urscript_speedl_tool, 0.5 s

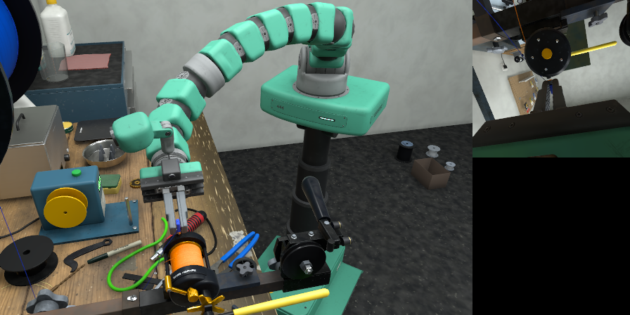R -96 448 507, 21 25 -95, 98 -1 21, 7. Camera 736, 0 53 85, 100 0 0

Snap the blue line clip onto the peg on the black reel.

speedl(in_tool([0.007, 0.000, 0.000, 0.00, 0.00, 0.00]), a=5)
rq_move(255)
